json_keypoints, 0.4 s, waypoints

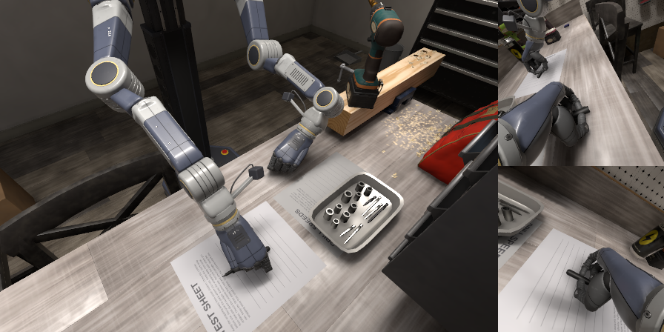R 748 -253 -2, 3 20 -98, 99 -12 1, 0, tips 17 36 106, 19 57 108, 6 45 62, -10 43 56, -22 42 51. L 569 -32 -3, -23 -13 -96, -24 97 -7, 0, tips 18 -35 106, 19 -55 108, 6 -45 62, -10 -43 56, -22 -42 51. Camera 917 -413 573, -52 42 -75, 62 78 0
{"right": {"points": [744.0, -277.1, 115.9, 737.9, -252.1, -1.7, 757.8, -254.5, -1.6], "thumb": [16.8, 36.4, 105.8], "index": [19.3, 57.3, 107.7], "middle": [6.3, 45.3, 62.4], "ring": [-10.1, 43.0, 56.3], "little": [-21.5, 41.6, 51.3]}, "left": {"points": [596.6, -16.5, 112.8, 566.4, -22.4, -3.6, 571.3, -42.2, -2.1], "thumb": [18.1, -34.7, 105.7], "index": [18.7, -54.8, 107.6], "middle": [6.3, -45.3, 62.3], "ring": [-10.2, -43.0, 55.5], "little": [-22.1, -41.7, 50.5]}}

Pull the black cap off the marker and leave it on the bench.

{"right": {"points": [745.1, -276.9, 115.9, 737.1, -251.6, -1.6, 758.8, -254.4, -1.7], "thumb": [16.4, 35.4, 105.8], "index": [19.3, 58.3, 107.6], "middle": [6.3, 44.9, 63.8], "ring": [-10.2, 42.8, 56.4], "little": [-21.8, 41.6, 52.1]}, "left": {"points": [597.0, -16.3, 112.7, 565.5, -21.1, -3.5, 570.9, -42.9, -1.9], "thumb": [17.6, -33.7, 105.7], "index": [18.6, -55.9, 107.6], "middle": [6.3, -44.7, 63.2], "ring": [-10.4, -43.2, 55.3], "little": [-21.4, -41.7, 51.4]}}
